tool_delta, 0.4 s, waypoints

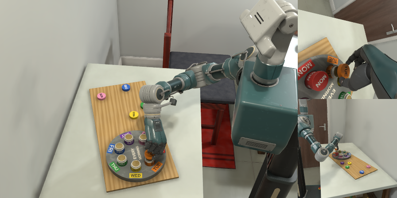R 20 1015 770, -32 93 -17, 48 0 -88, 22, tips 15 21 125, 15 72 125, 6 45 65, -10 42 57, -22 41 52. Base. Camera 1110, 1 69 72, 100 -1 0

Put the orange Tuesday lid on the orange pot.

R506499515500500500485t501509499i501492499m500500500r500500500l500500500
